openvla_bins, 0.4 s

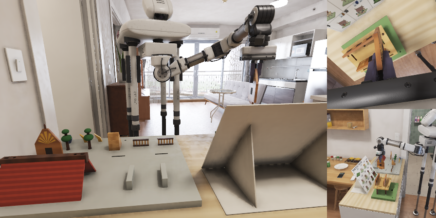R 350 -113 627, 1 97 23, -97 -5 23, 8. Base. Camera 344, -1 -97 -23

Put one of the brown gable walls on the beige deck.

210 110 143 128 90 118 0 128 128 128
